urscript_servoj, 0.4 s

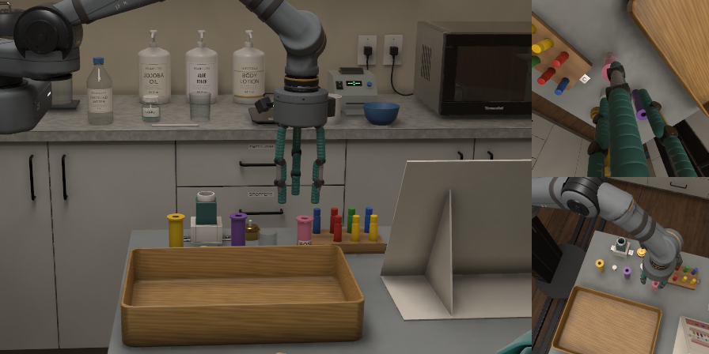R joints 31 -25 57 73 -16 59 -21, 651 -127 143, -1 -1 -100, 0 -100 1, 56. Torso joints 909. Camera 460 -1724 629, 8 96 -27, 100 -8 1
servoj([0.5342, -0.4342, 0.9964, 1.2771, -0.2830, 1.0253, -0.3653])
rq_move(144)
set_torso([0.909])

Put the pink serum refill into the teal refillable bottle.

servoj([0.5304, -0.4341, 1.0199, 1.2664, -0.2723, 0.9942, -0.3537])
